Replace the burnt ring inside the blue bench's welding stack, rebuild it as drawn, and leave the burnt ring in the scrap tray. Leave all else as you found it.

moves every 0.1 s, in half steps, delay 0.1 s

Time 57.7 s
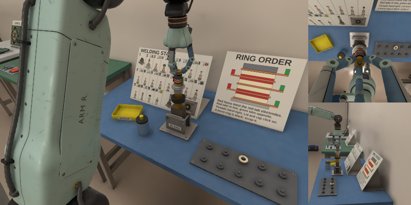C535 R516567398501600500555500416019t500483646i514510646m484508646e477493320

R500498500500392500500i477484484m525488484
R500498498500396500500i478483484
R500498498500394500500
R500498500500392500500
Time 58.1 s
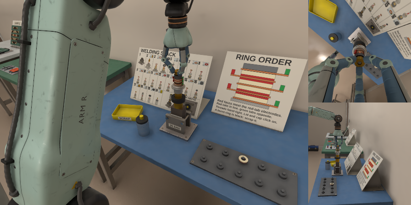C535 R516567398500600500600500492019t500483646i514510646m484508646e477493320

R500498500500394500500
R500498500500394502500
R500498500500394502500
R500498500500394500500
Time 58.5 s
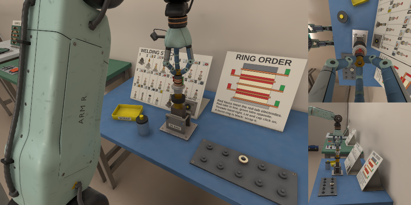C535 R515567398500600500581500559019t500483646i515510646m484508646e477493320

R500498500500394500500
R500498500500392500500
R500498500500392500500
R500498500500394500500
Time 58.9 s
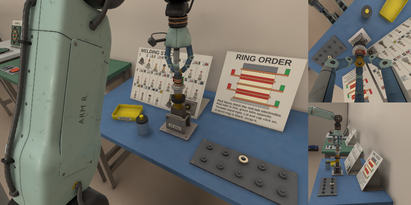C535 R516567398500600500503500600019t500483646i515509646m484508646e477493320

R500498500500392500500
R500498500500394500500
R500498500500394500500
R500498500500394500500i478483483m525489484
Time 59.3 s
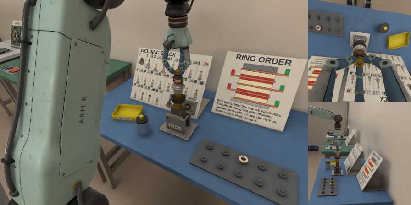C535 R516567398500600500437500578019t500483646i515509646m484508646e477493320

R500498500500396500500
R500498500500392500500
R500498500500394500500
R500498500500394500500
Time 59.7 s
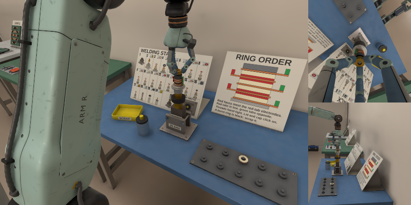C535 R516567398500600500400500507019t500483646i515509646m485509645e477493320

R500498500500396500500
R500498500500408500500
R500498500500430500500
R500498500500460500500
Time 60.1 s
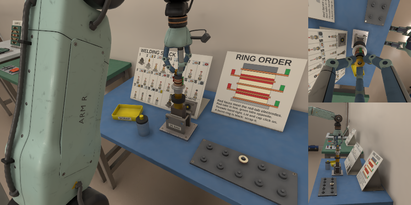C535 R516567398500600500423500436019t500483646i515509646m485509645e477493320

hold
hold
hold
hold
hold
